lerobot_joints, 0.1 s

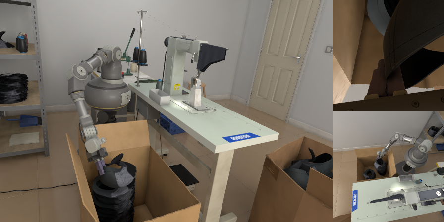R joints 97 100 36 70 -58 -5 -32, 294 -552 516, 56 -33 -76, 35 93 -14, 6. Torso joints 63. Camera 836 -1459 1250, -24 91 -34, 95 28 10
{"j1.pos": 97.2, "j2.pos": 100.1, "j3.pos": 35.6, "j4.pos": 70.1, "j5.pos": -58.0, "j6.pos": -5.2, "j7.pos": -31.5, "grip.pos": 7, "t1.pos": 63.3}

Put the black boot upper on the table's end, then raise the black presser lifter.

{"j1.pos": 95.4, "j2.pos": 94.6, "j3.pos": 32.1, "j4.pos": 75.0, "j5.pos": -53.7, "j6.pos": -7.7, "j7.pos": -30.3, "grip.pos": 0, "t1.pos": 63.4}
